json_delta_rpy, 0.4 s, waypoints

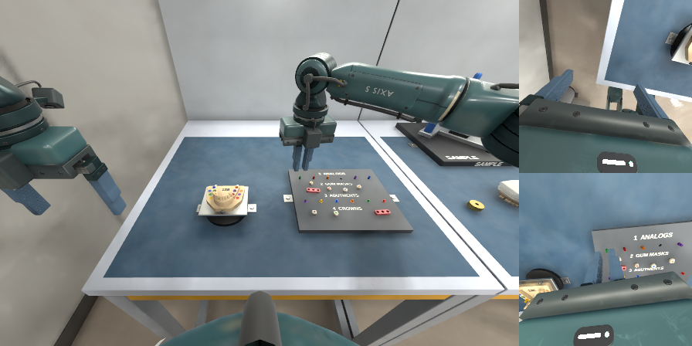R 503 -102 53, -1 0 -100, 14 -99 0, 13. L 311 277 124, 0 0 -100, 0 -100 0, 110. Base. Head 0 40. Camera 114 0 353, 77 0 -64, 0 -100 0

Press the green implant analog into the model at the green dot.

{"right": {"position": {"x": 0.9, "y": -1.5, "z": -11.8}, "rotation": {"roll": -0.1, "pitch": -0.1, "yaw": 0.0}}, "left": {"position": {"x": -0.2, "y": 0.1, "z": 0.0}}, "base": {"forward": -0.1, "left": -0.1, "turn_left": 0.0}}
